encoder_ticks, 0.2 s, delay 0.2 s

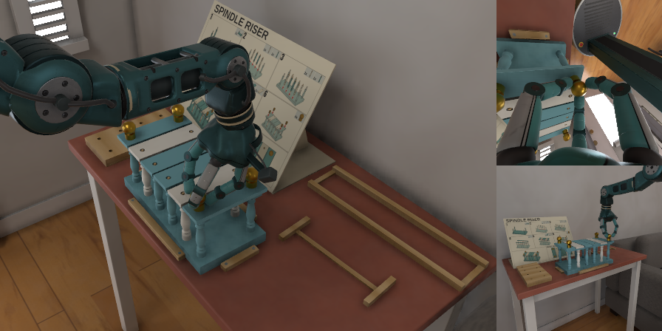R joints -77 43 41 -7 -72 -150, 167 469 169, -30 -34 -89, -59 -67 45, 25, tips 0 -21 153, 18 10 153, -18 10 153. Torso joints 823. Base. Camera 609 -45 763, -44 65 -62, 82 57 1
1170,2532,2517,1971,1223,343,25,0,-21,153,18,10,153,-18,10,153,823,0,0,2048

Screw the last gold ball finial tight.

1191,2480,2619,1921,1123,657,8,0,-12,149,7,4,147,-7,4,147,823,0,0,2048
